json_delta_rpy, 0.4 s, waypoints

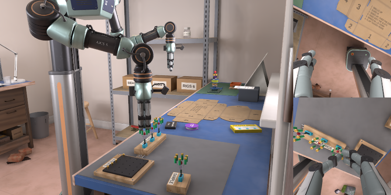R 313 -464 105, 0 0 -100, 12 -99 0, 0, tips 0 -9 145, 12 7 146, -12 9 146. L 420 312 209, 0 0 -100, 0 -100 0, 126, tips 0 75 145, 12 -74 147, -12 -74 147. Base. Camera 383 -1301 389, -7 97 -22, 100 6 -3

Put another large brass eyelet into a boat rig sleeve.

{"right": {"position": {"x": 0.1, "y": 0.1, "z": -1.7}, "thumb": {"thumb_x": 0.0, "thumb_y": 0.3, "thumb_z": 0.3}, "index": {"index_x": 0.0, "index_y": 0.9, "index_z": 0.9}, "middle": {"middle_x": 0.0, "middle_y": -0.8, "middle_z": 0.2}}, "left": {"position": {"x": 0.1, "y": -0.2, "z": 0.0}}, "base": {"forward": 0.0, "left": 0.2, "turn_left": 0.0}}
